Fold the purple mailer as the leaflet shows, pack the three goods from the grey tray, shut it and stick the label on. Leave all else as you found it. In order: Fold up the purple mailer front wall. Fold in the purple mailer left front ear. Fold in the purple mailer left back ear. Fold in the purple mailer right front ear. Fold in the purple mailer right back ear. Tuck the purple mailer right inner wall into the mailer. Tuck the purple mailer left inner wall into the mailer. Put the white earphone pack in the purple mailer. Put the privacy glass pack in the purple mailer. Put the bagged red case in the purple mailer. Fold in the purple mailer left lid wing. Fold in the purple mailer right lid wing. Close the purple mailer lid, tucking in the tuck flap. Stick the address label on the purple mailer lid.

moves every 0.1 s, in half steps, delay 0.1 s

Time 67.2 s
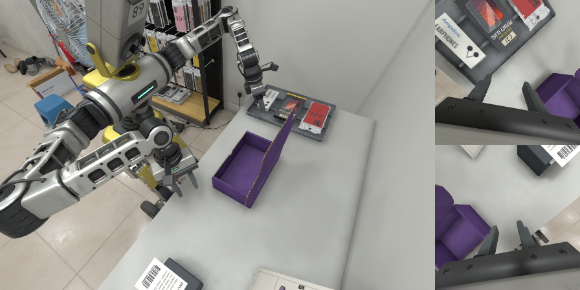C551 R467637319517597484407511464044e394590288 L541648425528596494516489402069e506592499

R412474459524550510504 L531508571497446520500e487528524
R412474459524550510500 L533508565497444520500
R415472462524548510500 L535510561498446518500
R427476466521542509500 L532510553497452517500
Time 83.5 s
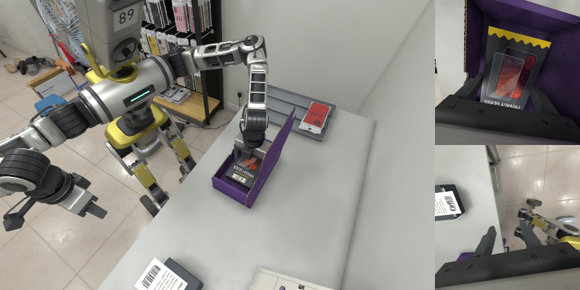C551 R414627302505600505409502542051e343597301 L522661356500600500584500445094e526590426

L500528500
L500516500
hold
L500502500500500500514
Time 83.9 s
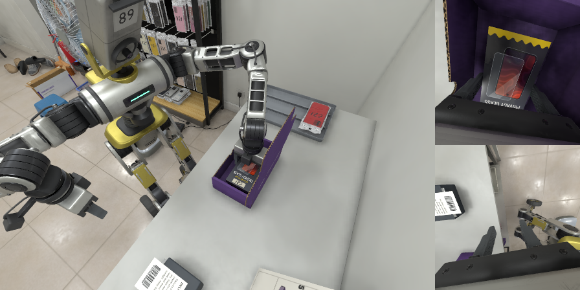C551 R414627302505600505409502542051e343597301 L522668356500600500584500445094e527594426

hold
hold
hold
L500494500
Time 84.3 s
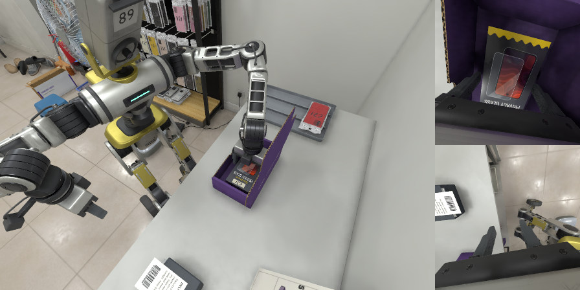C551 R414627302505600505409502542051e343597301 L522668356500600500584500445108e527594425

L498474501
L497450502
L497426502e494462512
L501414512e494458519
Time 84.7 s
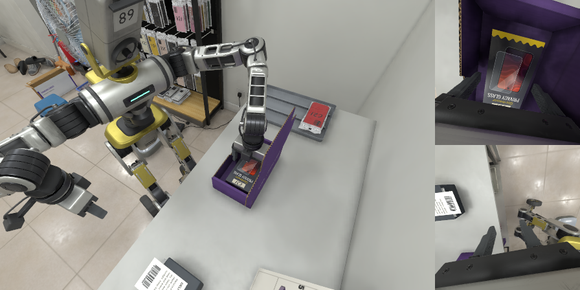C551 R414627302505600505409502542051e343597301 L521661357500600500584500445108e527591427

L515430546e501468553
L533456585
L546480610
L553494617500500500497
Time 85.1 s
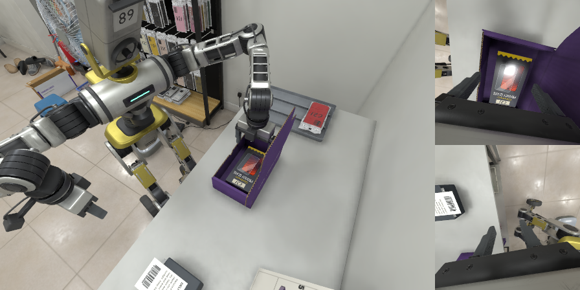C551 R414627302505600505409502542051e343597301 L527648372500600500584500445108e527586444

L559500618
L565500616e488524604
L568502614e481524594
L571502611503498500497
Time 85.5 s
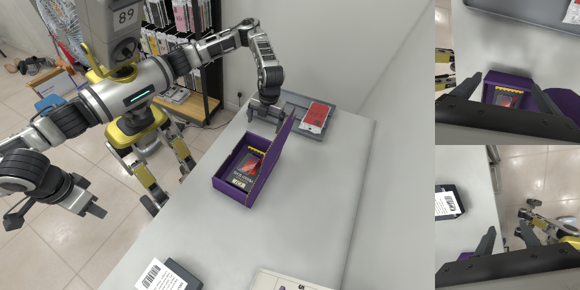C551 R414627302505600505409502542051e343596301 L539647394500600499584500445105e526590463

L578502607
L588502597503498498500
L604506574507498495500
L619508548511500495500
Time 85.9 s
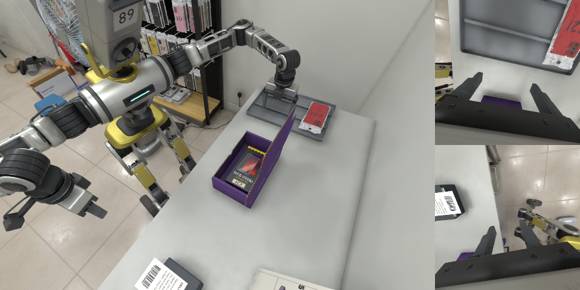C551 R414627302505600505409502542051e343597301 L557648416500600500585500447102e522596478

L630510521513500491500e528476429
L630510504515500490497
L615512497513500491500
L597520495510500490500
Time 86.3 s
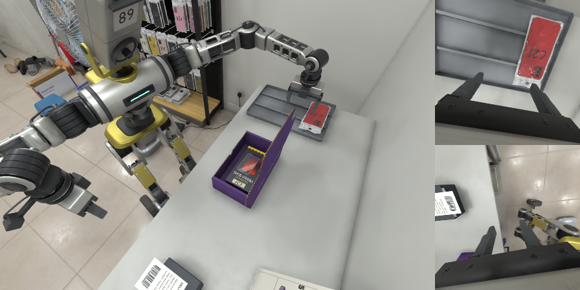C551 R414627302505600505409502542051e343596301 L586651420505599511585501447099e528593460

L581524494509498491500
L554536494
L528542495502500496500
L513526498
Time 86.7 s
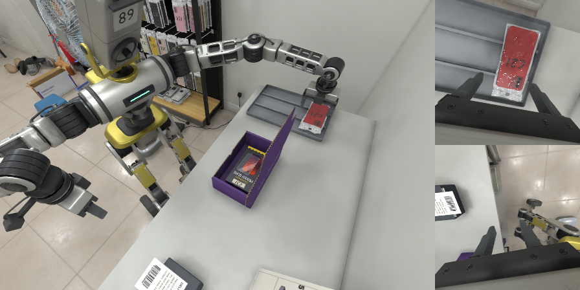C551 R414627302505600505409502542051e343597301 L598657420508599514585501448099e530597447

L505508497
hold
hold
L505522497500502500500
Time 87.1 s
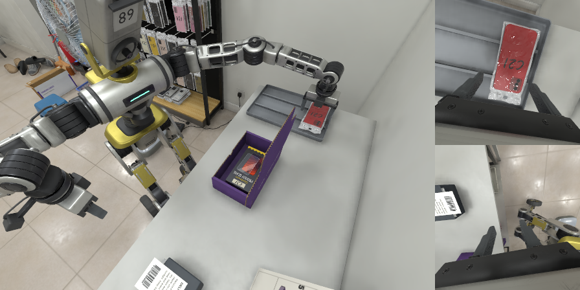C551 R414627302505600505409502542051e343597301 L599659419509599515585500447099e530599445

L510546493
L507554493
L502546496
L500528500
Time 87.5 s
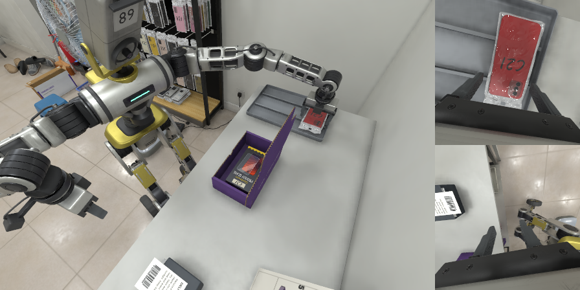C551 R414627302505600505409502542051e343597301 L600669418509599515585500447099e531605442

L500510500500500500497
hold
L500500500500500500497
L500500500500500500497
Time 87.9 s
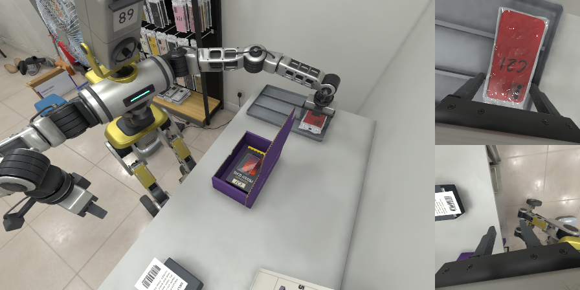C551 R414627302505600505409502542051e343597301 L600670418509599515585500447095e531605441

L500500500500500500497
L500500500500500500497
L500500500500500500497
L500500500500500500497
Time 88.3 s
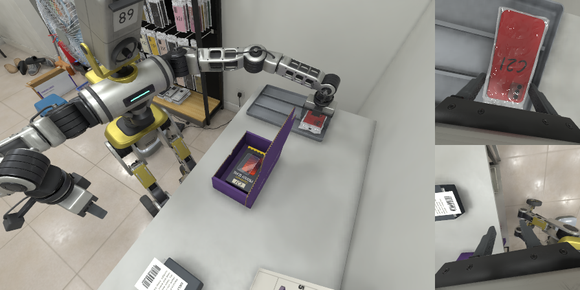C551 R414627302505600505409502542051e343597301 L600670418509599514585500447089e531605441

L500500500500500500497
L500500500500500500497
L500500500500500500497
hold
L500496500
L500476500
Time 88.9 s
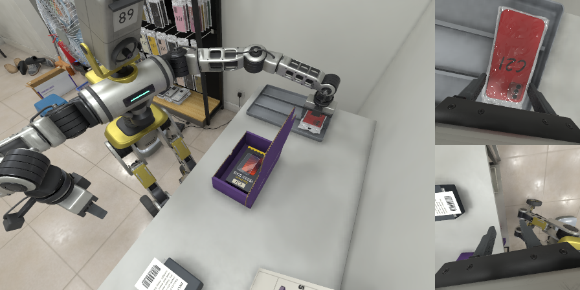C551 R414627302505600505409502542051e343597301 L600670418509599515585500447086e531605441

L498452501500500500497
L482432503
L462424502497500502500
L436442503493500505500
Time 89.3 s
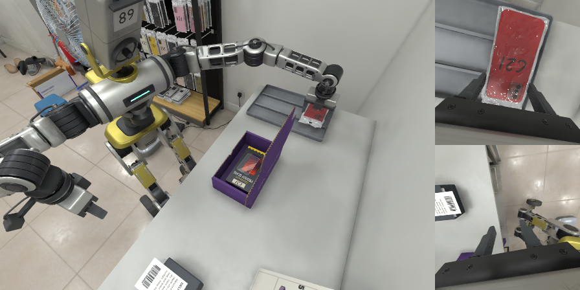C551 R414627302505600505409502542051e343597301 L597659418509599514585500447085e530600445

L415468504492500506500
L399482505490500507500
L383480504489500508500
L372480495489500508500e468506586
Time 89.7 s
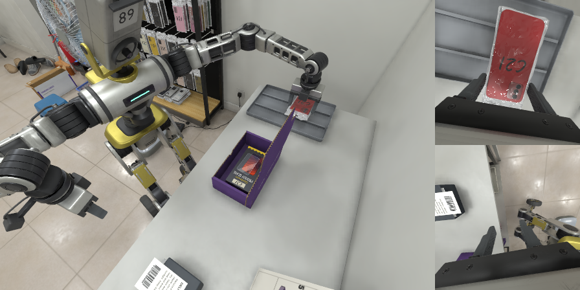C551 R414627302505600505409502542051e343597301 L575651420505600507584499446085e525595471

L369482475492500506500e476504556
L378488449e492496516
L399492419504502502500
L416496398509502499500
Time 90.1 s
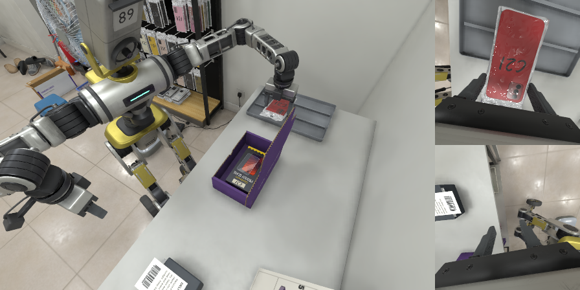C551 R414627302505600505409502542051e343597301 L550647410504600504584499446085e523594475

L426500388511500495500
L430502388511500495500e520458383
L435502387509500496500e510460375
L439502389507500495500
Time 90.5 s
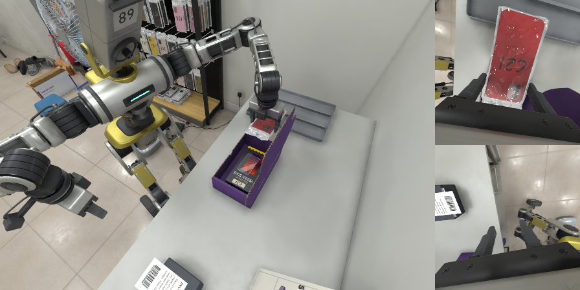C551 R414627302505600505409502542051e343596301 L536648389507599511584500446085e527587457

L446504396505500497500
L455506402
L460508406
L464508411
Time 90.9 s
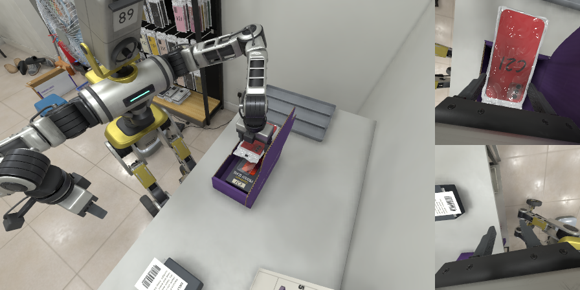C551 R414627302505600505409502542051e343596301 L525649366509598515584500446085e526583432

L470508426
L479506446
L490502473
hold
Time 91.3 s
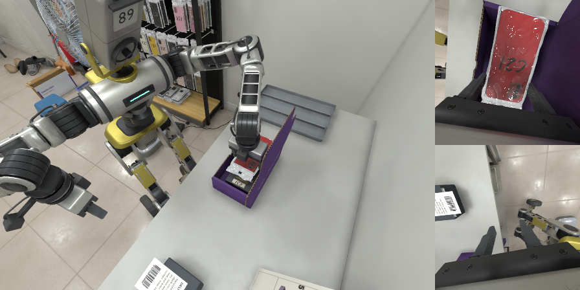C551 R414627302505600505409502542051e343596301 L519650352509598515584500446085e521585416

hold
hold
hold
L500526500
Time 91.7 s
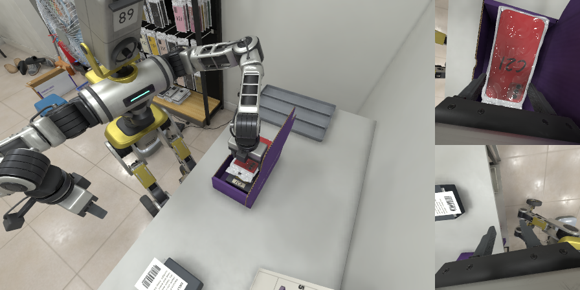C551 R414627302505600505409502542051e343596301 L519650352509599515584500446085e521585415

L500554500e503516493
L501560502
L500546500
L500534500
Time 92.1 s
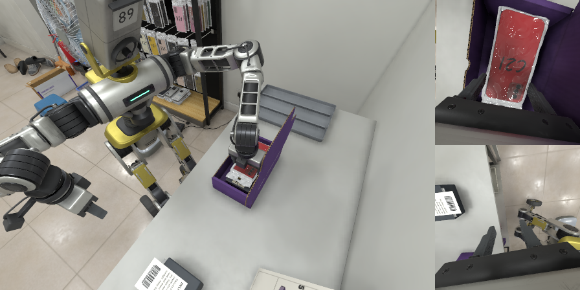C551 R414627302505600505409502542051e343596301 L519660352509599515584500446085e521588414

L500524500
hold
L500502500500500500514
hold
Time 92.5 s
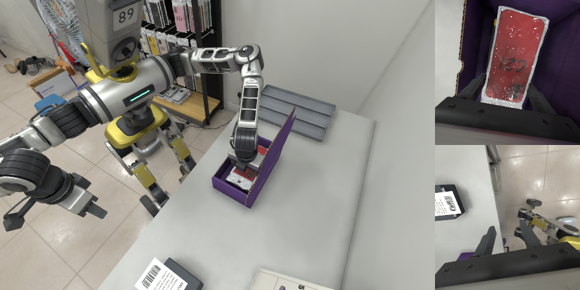C551 R414627302505600505409502542051e343596301 L519664352509599514584500446085e522591413

hold
hold
L500496500
L498478501
L497454502
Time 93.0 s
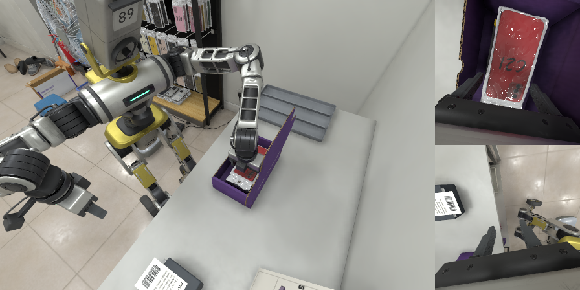C551 R414627302505600505409502542051e343596301 L519664352509599515584500446099e522591413

L495430506
L491418511497500502500
L484420526489500505500
L476430539483500510500
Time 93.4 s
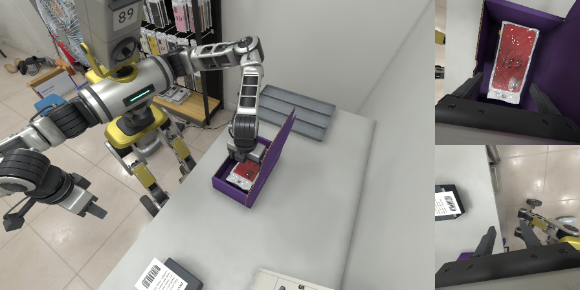C551 R414627302505600505409502542051e343596301 L518650353509599513584500446099e521584417

L477444541482500513500
L480460534485500510500
L488480518492500506500
L495494506
